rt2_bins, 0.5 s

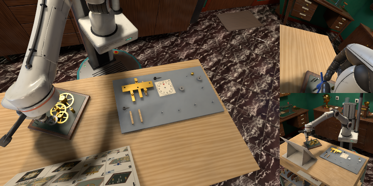R 491 -494 87, -3 -3 -100, -86 -52 4, 0, tips 24 52 155, 26 79 157, 9 64 89, -14 61 79, -31 59 72. Base. Camera 870 -300 661, -38 30 -87, 55 83 5

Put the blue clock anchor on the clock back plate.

0 128 128 121 128 128 128 255 128 128 128 128 128 128 128 128 128 128 128 128 128 128 128 128 128 128
